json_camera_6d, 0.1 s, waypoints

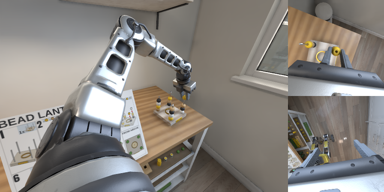R 399 154 -230, 0 87 49, 47 44 -77, 110. L 247 3 626, 33 67 66, 59 40 -70, 27. Base. Head 62 30. Camera 466, 0 -87 -50
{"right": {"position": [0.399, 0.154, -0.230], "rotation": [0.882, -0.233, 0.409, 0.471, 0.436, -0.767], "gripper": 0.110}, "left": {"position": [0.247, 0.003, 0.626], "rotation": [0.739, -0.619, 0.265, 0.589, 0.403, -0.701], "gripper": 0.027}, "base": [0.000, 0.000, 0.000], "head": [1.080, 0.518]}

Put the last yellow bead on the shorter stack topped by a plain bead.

{"right": {"position": [0.399, 0.155, -0.230], "rotation": [0.882, -0.233, 0.409, 0.471, 0.436, -0.767], "gripper": 0.110}, "left": {"position": [0.247, 0.021, 0.636], "rotation": [0.740, -0.619, 0.265, 0.589, 0.403, -0.701], "gripper": 0.012}, "base": [0.000, 0.000, 0.000], "head": [1.078, 0.519]}
